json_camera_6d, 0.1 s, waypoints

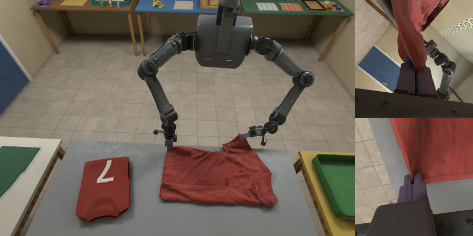R -49 191 1293, 0 68 74, -5 74 -67, 4. L 422 128 1308, -95 30 2, -7 -16 -98, 7. Base. Camera 1937, 0 -65 -76
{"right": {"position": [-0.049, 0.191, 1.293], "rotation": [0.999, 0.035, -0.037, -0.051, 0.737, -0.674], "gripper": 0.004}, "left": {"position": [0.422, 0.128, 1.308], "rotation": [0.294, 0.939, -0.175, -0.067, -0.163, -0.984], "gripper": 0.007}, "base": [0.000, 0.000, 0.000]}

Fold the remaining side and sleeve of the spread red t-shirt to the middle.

{"right": {"position": [-0.050, 0.193, 1.286], "rotation": [0.999, 0.035, -0.036, -0.051, 0.737, -0.674], "gripper": 0.001}, "left": {"position": [0.421, 0.130, 1.286], "rotation": [0.301, 0.953, -0.045, -0.044, -0.033, -0.998], "gripper": 0.006}, "base": [0.000, 0.000, 0.001]}
